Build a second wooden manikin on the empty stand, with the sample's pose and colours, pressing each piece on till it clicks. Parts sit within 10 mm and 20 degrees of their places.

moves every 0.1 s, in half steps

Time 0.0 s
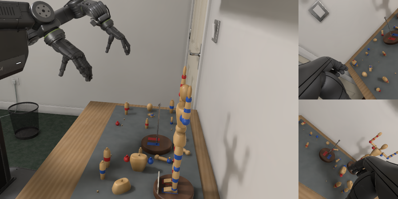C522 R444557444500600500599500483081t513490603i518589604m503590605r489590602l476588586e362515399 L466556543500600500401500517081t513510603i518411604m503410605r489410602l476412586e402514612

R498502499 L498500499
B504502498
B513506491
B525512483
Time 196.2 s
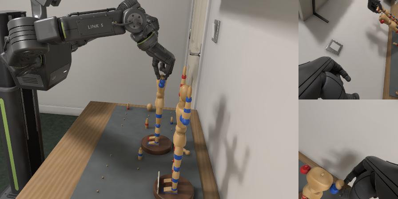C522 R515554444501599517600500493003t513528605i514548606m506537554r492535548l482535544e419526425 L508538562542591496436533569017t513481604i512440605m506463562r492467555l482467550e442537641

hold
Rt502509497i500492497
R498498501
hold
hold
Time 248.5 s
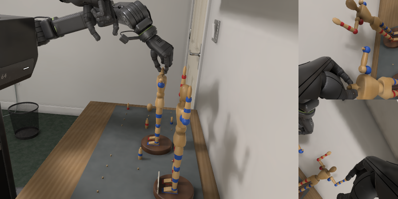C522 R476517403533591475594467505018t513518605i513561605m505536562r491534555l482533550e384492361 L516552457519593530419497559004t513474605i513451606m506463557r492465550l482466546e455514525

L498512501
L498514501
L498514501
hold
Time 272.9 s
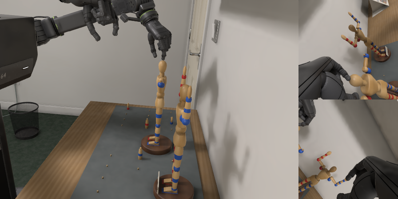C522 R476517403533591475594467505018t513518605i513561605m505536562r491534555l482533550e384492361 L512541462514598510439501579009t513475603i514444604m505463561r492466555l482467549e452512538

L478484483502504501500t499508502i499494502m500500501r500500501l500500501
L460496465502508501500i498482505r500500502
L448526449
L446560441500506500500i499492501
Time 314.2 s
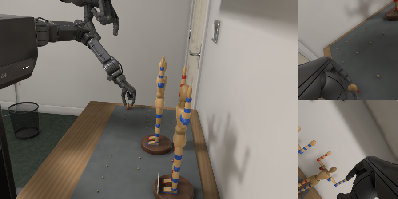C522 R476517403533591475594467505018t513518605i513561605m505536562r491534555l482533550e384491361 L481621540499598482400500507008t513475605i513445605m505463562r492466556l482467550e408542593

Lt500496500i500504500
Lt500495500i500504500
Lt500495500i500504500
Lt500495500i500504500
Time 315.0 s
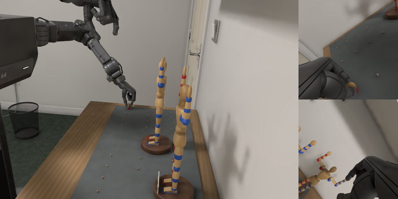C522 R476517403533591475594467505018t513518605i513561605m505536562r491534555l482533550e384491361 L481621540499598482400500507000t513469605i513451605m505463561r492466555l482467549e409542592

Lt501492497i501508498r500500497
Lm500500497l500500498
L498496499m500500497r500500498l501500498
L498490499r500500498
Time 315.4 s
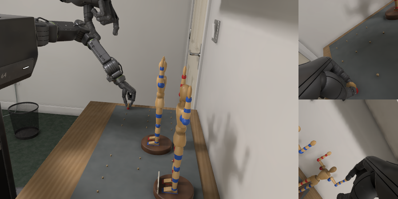C522 R476517403533591475594467505018t513518605i513561605m505536562r491534555l482533550e384491361 L481621540499598482400500507000t513468604i513451605m506463558r492466552l482467547e409542592

L498482499m500500497r500500498l500500498
L499474498
L503458488m500500498r500500498
L511440478
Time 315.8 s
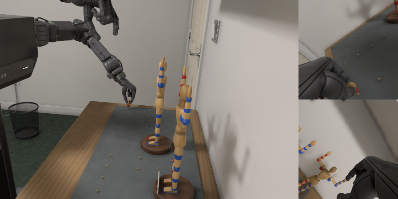C522 R476516403533591475594467505018t513518605i513561605m505536562r491534555l482533550e384491361 L481617539499598482400500507000t513468604i513451605m506463555r492466550l482467545e407542593

L520422460m500500499r500499498l500499499
L531408442
Re499498502 L537402430e550478479
L544398421
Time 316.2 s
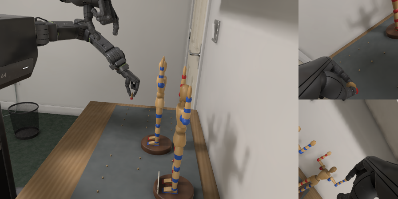C522 R476516403533591475594467505018t513518605i513561605m505536562r491534555l482533550e384491361 L486604532499598482400500507000t513468604i513451605m506463555r492465549l482466544e411540592

L546396420
L547396418
L545396417
L545394417
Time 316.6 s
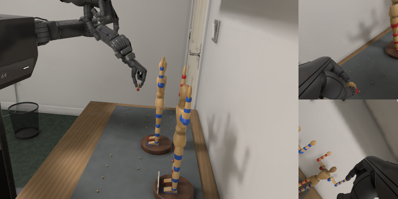C522 R476517403533591475594467505018t513518605i513561605m505536562r491534555l482533550e384491361 L494586518498598483400500507000t513468604i513451605m506463554r492465549l482466544e422535586

L544394419
L544392419
L543390423e565444436
L543388425
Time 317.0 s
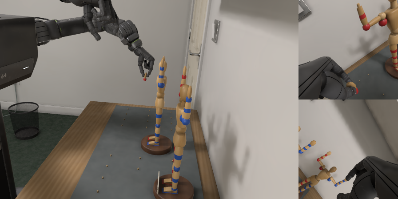C522 R476517403533591475594467505018t513518605i513561605m505536562r491534555l482533550e384491361 L502569505498598482400499507000t513468604i513451605m506463554r492465549l482466544e433528577

L542386427
L542386429
L541384431
L541386431e541440416
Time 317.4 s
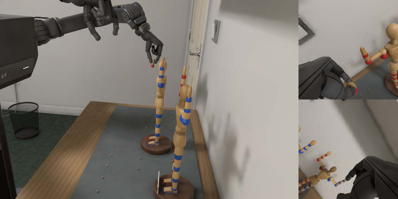C522 R476517403533591475594467505018t513518605i513561605m505536562r491534555l482533550e384491361 L509551494498598482400499507000t513468604i513451605m506463554r492465549l482466544e441520566

L540392426e537438411
L539404424e530432405
L534434427e526448412
L527466435e520464425
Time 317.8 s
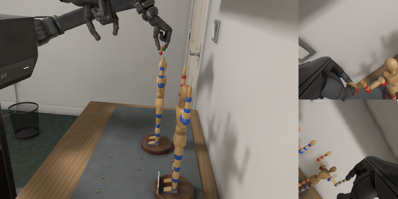C522 R476517403533591475594467505018t513518605i513561605m505536562r491534555l482533550e384491361 L515537484498598482400499507000t513468604i513451605m506463554r492465549l482466544e446510553

L517490457
L509498478
hold
hold
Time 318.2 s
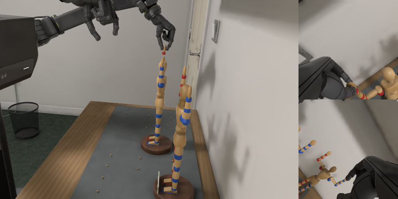C522 R476517403533591475594467505018t513518605i513561605m505536562r491534555l482533550e384492361 L517536478498598482400500507000t513468604i513451605m506463554r492465549l482466544e447508547

hold
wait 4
L497502503
hold
hold
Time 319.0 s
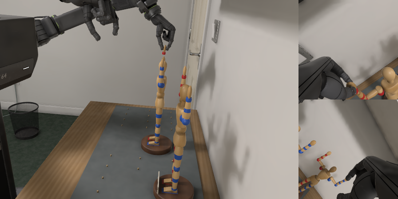C522 R476517403533591475594467505018t513518605i513561605m505536562r491534555l482533550e384492361 L517536479499598482400500507000t513468604i513451605m506463554r492465549l482466544e447508547

hold
L493504502500500485500
L491508502497498474500
L489510501497498474500
L493510502
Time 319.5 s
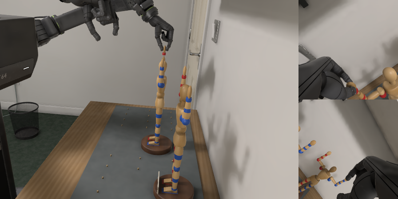C522 R476517403533591475594467505018t513518605i513561605m505536562r491534555l482533550e384492361 L517537479508598482401509506000t513468604i513451605m506463554r492465549l482466544e446509550

L496510501
L498512499
L498514499
L498514501
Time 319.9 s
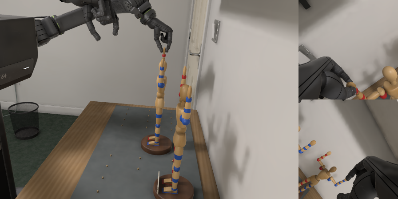C522 R476517403533591475594467505018t513518605i513561605m505536562r491534555l482533550e384492361 L517538479511598481401512506000t513468604i513451605m506463554r492465549l482466544e446509551

L496510501
hold
hold
hold
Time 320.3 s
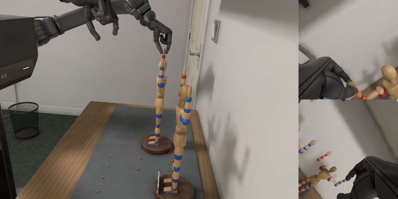C522 R476516403533591475594467505018t513518605i513561605m505536562r491534555l482533550e384492361 L516539479511598481401512506000t513468604i513451605m506463554r492465549l482466544e446510552

Lt501495499i501506498r500499500
L498500499t500498500i500502500
Lt500501500i500499500r500501500
Lt500501500i500499500r500501500
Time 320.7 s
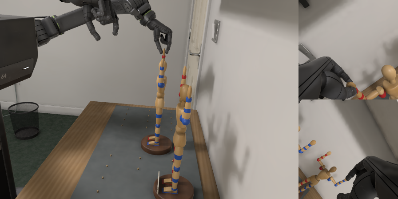C522 R476517403533591475594467505018t513518605i513561605m505536562r491534555l482533550e384492361 L517539479511598481401512506000t513469605i513450606m506463554r492465549l482466544e446510552

L498500501t500502500i500498500
L498496501t500502500i499498500
L498476501t500506500i499494500m500500501r500500501l500500501
L496460501502502501500t500511500i499491500m500499503r500500503l500501502
L489460501511508505500m500500504r500501503l501502503
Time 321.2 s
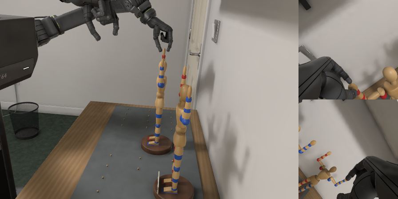C522 R476517403533591475594467505018t513518605i513561605m505536562r491534555l482533550e384492361 L517536479511598481401512506009t512475605i512444606m506463555r492466550l482466545e446509551

L479474502522516511500i500495500r500501503l500501504e498472477
L472488502529522515500r500501503l500500503e496464472
L470494502531522515500m500500502e494462471
L477498502523518513500t500501500l500500501e495470476
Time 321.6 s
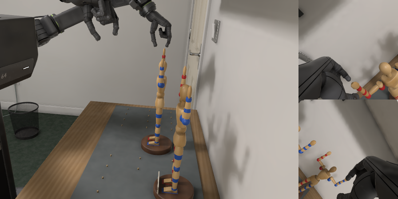C522 R476517403533591475594467505018t513518605i513561605m505536562r491534555l482533550e384491361 L513533479503600494401504517018t512481605i512439606m506463559r492467554l482467549e445504548

L485498502r499499502l500500501
Lm499500502
hold
hold
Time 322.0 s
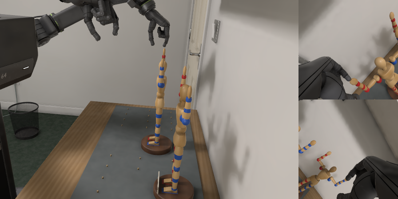C522 R476517403533591475594467505018t513518605i513561605m505536562r491534555l482533550e384491361 L511533480500600499402500521018t512482605i513439606m505463561r491466555l482467550e445502546

Lm500500501
hold
L498506501
L499512502m500500501e499496498
L500518506e496494499
L500522508e496494501
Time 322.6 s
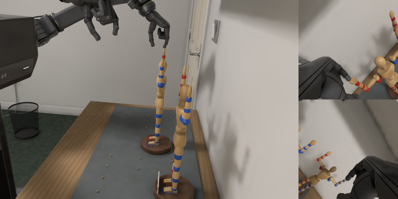C522 R476517403533591475594467505018t513518605i513561605m505536562r491534555l482533550e384491361 L512534480500600499402500521018t512482605i512439606m505463562r491466555l482467550e444502547

L499524510e497498503
L501526511
L502526509
hold
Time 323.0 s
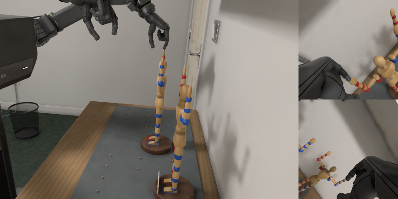C522 R476516403533591475594467505018t513518605i513561605m505536562r491534555l482533550e384491361 L512535481501600499402501521018t512482605i512440605m505463562r491466555l482467550e444501548

hold
Li500499500
hold
hold
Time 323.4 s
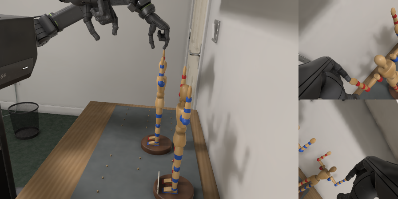C522 R476516403533591475594467505018t513518605i513561605m505536562r491534555l482533550e384491361 L512536482502600499402502521017t512482605i512441605m505463562r491466555l482467550e444502548

hold
Rt500497500i500502500 L496500493t500503500i500495501
Rt500492500i500508500 L493486488t500509500i501488501
Rt500487500i500513500 L493478488t500514500i501480500
Rt500483500i500517500 L497476495501502502500t501517500i502474498
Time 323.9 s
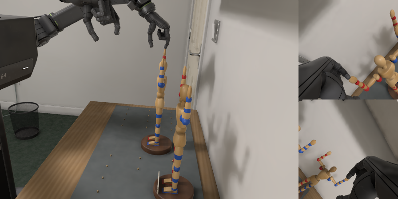C522 R476517403533591475594467505025t513514605i513565606m505536562r491534555l482533550e384492361 L512534480501600499402501521025t512487605i513435605m505463562r491466555l482467550e444501547

Rt500482500i500518500 L501480519502510499500t501518500i501479498
L502492542504518493500i499492500
Rt500493499 L498514558503530488500i499501501
L493536560504538485500
